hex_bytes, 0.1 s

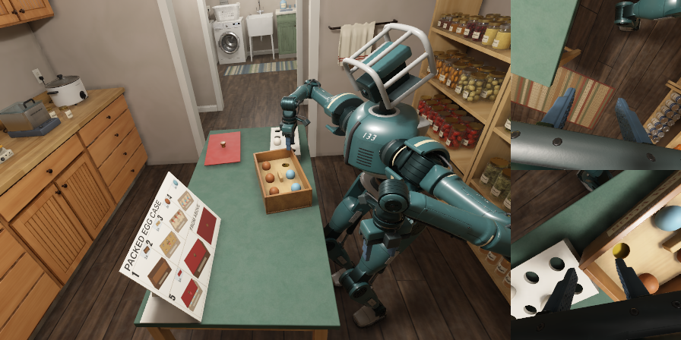R 96 708 1171, -1 100 0, -34 0 -94, 56. L 268 660 482, 0 100 0, 99 0 14, 60. Base. Camera 839, -6 58 81, 99 10 0

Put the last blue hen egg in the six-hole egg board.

7AC6CD81C7FD7F58937CA800800800800800800754800800800
